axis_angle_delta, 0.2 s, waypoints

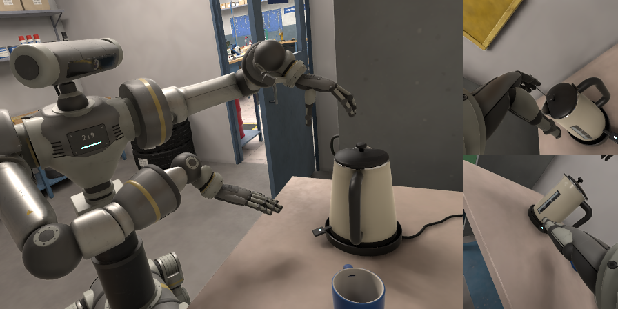R 429 256 89, 8 10 -99, 59 80 12, 26, tips 46 87 62, 23 122 80, 4 129 86, -15 122 82, -34 103 71. L 538 457 310, 18 11 -98, -84 -50 -21, 81, tips 13 11 103, 18 -89 104, 3 -90 105, -11 -90 102, -23 -88 86. Camera 1015 -125 529, -79 50 -35, 58 80 -15

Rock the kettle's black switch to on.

done
